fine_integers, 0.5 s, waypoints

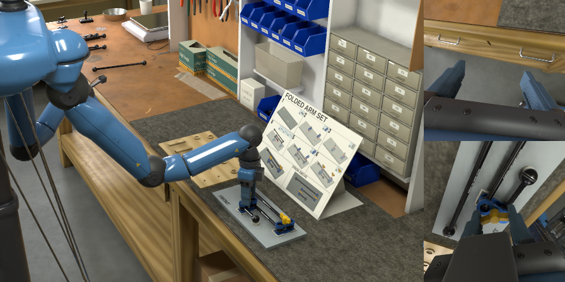R 583 -363 63, 0 0 -100, -81 -59 0, 45. L 419 402 101, 51 29 -81, 0 -94 -33, 94. Base. Camera -434 -1686 1192, 48 73 -48, 83 -55 0
58256,-36312,6253,27998,-14202,-18,4475,41911,40248,10088,-27118,1231,-7478,9400,0,0,0

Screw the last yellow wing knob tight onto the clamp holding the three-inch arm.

58240,-36389,6303,15917,-27050,-120,3485,41919,40272,10132,-27134,1334,-7472,9400,-10,-32,-4
